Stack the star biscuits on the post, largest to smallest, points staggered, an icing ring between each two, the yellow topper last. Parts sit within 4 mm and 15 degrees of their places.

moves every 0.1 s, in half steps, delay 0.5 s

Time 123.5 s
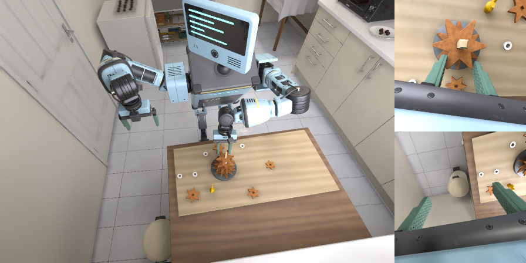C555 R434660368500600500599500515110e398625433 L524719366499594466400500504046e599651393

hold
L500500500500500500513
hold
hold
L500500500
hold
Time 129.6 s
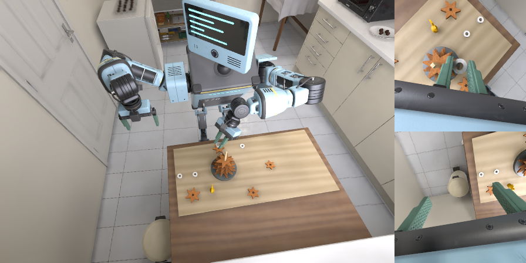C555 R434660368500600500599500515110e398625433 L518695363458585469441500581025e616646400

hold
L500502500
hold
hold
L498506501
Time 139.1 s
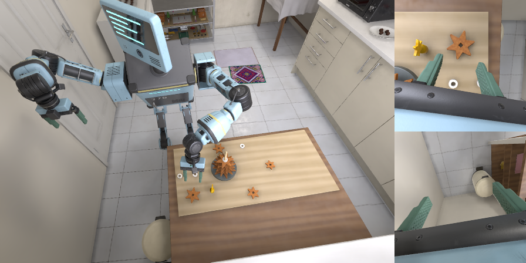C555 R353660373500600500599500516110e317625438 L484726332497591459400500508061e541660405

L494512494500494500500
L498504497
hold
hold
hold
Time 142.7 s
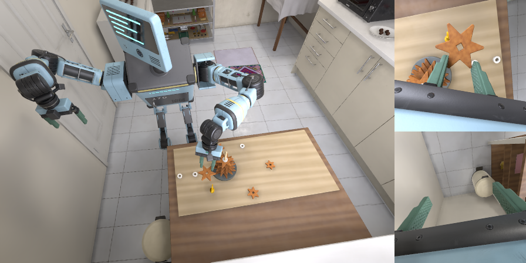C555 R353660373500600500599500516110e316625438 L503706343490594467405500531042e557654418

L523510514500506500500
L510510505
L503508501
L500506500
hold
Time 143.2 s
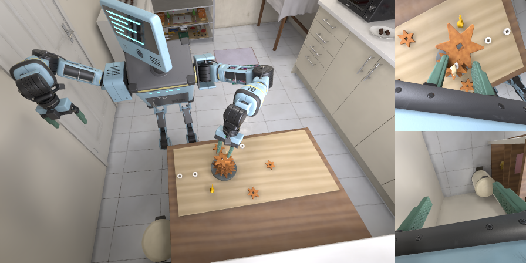C555 R353660373500600500599500516110e317625438 L522697354482594471415500553042e571654434

hold
hold
L504498510500502500500
L509498522
L515496535
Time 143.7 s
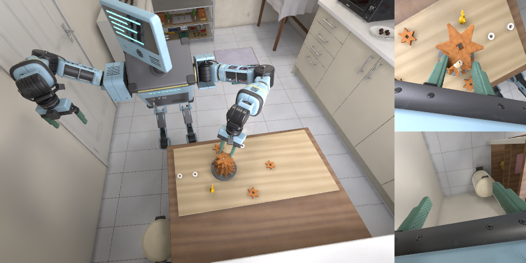C555 R353660373500600500599500516110e317625438 L524699356482594471416500554042e573656437

L517494542500502500500
L512496535
L507498522
L504502510
L502506503
hold
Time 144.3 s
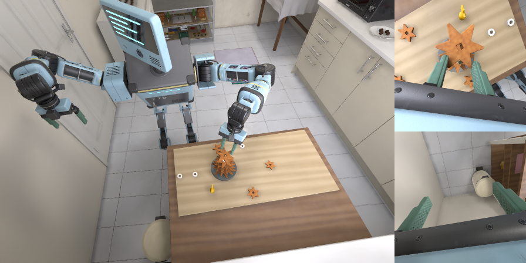C555 R353660373500600500599500516110e317625438 L526698360481594471416500554042e576657441

hold
hold
L497508499500502500500
L497514499500504500500
L498514501500504500500
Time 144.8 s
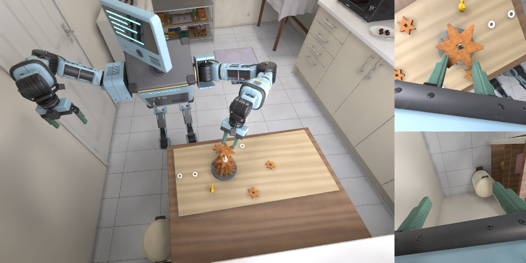C555 R353660373500600500599500516110e317625438 L528698365481594471417500555042e579658446

L500510500
L500508500
L500508500
L500510500
L500516500
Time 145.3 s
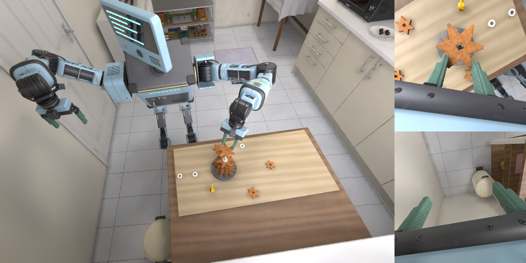C555 R353660373500600500599500516110e317625438 L528700365481594472418500557042e579659445

L500528500
L500540500
L499552503e502514499
L498556501e503514501
L500550500e502514499
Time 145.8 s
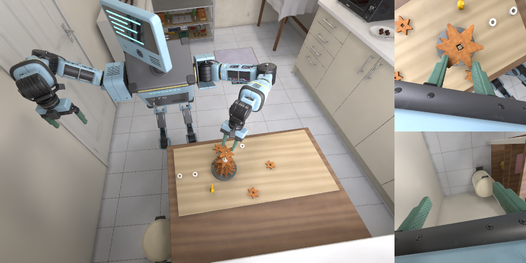C555 R353660373500600500599500516110e317625438 L528703365481594472418500557042e579660445

L500538500
L500522500
L500510500
hold
hold
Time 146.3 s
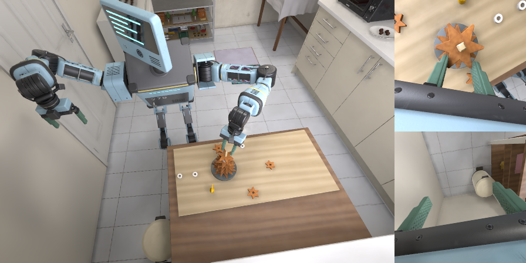C555 R353660373500600500599500516110e317625438 L528714365481594472418500557042e580663446

hold
L500500500500500500513
hold
hold
hold
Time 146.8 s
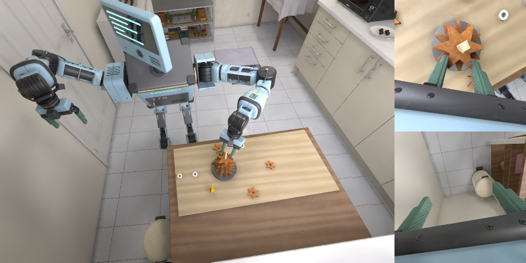C555 R353660373500600500599500516110e317625438 L528720365481594472418500557042e580665445

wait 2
L505494508
L513488520
L524480535
L534480547
L548500555500496500500
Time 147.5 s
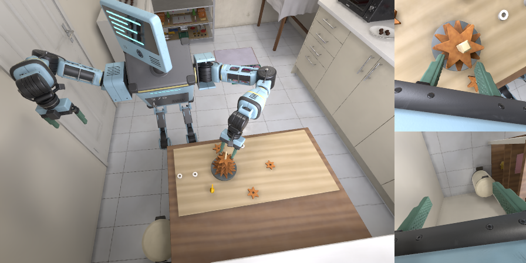C555 R353660373500600500599500516110e317625438 L528720365481594472418500557055e580665445

L559530560499492503487
L561558556499492503500
L559572548498492501500
L553576543498490501500
L551576539498490501500
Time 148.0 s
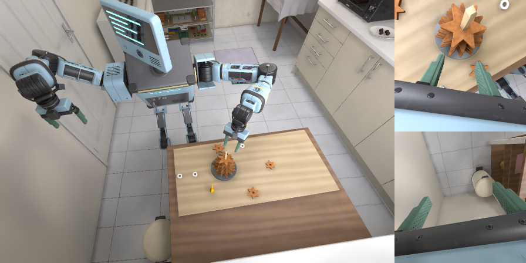C555 R353660373500600500599500516110e317625438 L534716374481594471418501557055e583666454

L543564534498492501500
L532548529
L519528519500498500500
L511516510500498500500
hold
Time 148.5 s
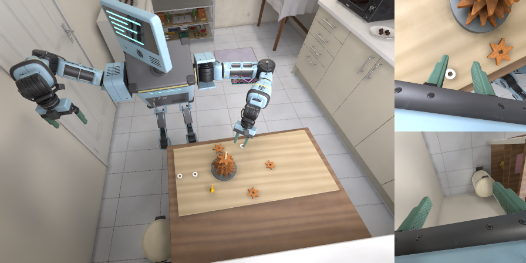C555 R353660373500600500599500516110e317625438 L550734388482593468413500549042e587675475

hold
hold
L498510501
L497522502
L497528502
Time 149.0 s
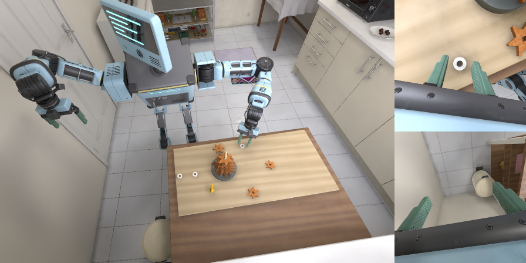C555 R353660373500600500599500516110e317625438 L556743394482593467411500546042e587678484

L498526501
L500518500499498498500
L500512500
L500506500500500500500
hold
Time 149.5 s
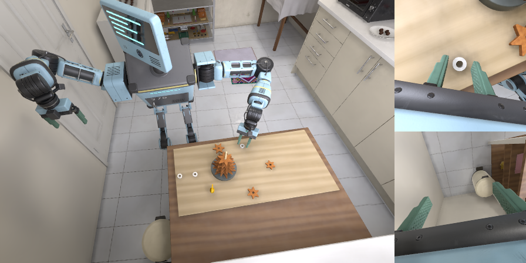C555 R353660373500600500599500516110e317625438 L556747394482593467411500546042e587678483

hold
L500502500500500500481
hold
hold
hold
